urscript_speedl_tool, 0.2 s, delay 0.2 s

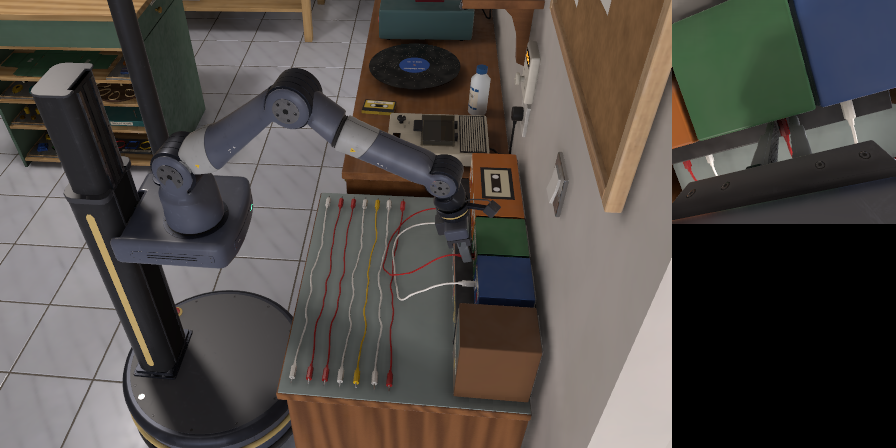R 243 1025 1001, 29 96 -3, -13 0 -99, 18. Base. Camera 1154, -3 68 73, 100 5 0

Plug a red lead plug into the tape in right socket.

speedl(in_tool([-0.087, -0.020, -0.113, 0.10, 0.02, -0.35]), a=5)
rq_move(214)
set_base([0.000, 0.000, 0.00])
